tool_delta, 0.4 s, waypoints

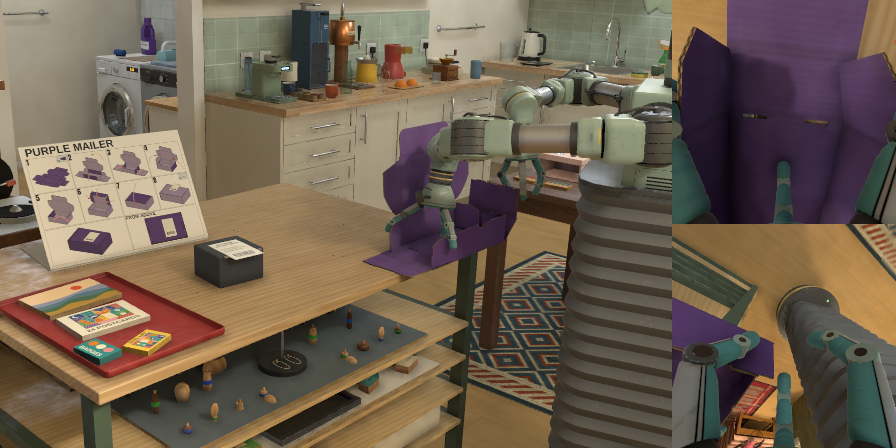R 520 576 2156, 11 99 -9, 75 -14 -64, 63, tips 0 -40 147, 34 20 147, -33 19 147. L 255 664 1977, -13 98 -17, -98 -11 14, 142, tips 0 107 128, 93 -55 130, -56 -33 148. Base. Camera 1587, 1 30 95, 100 -3 0

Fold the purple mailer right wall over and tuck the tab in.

R500498507500500500501t500499500i500500500m500500500 L503498518498507500500t500500500i505497494m504504502 B500500500
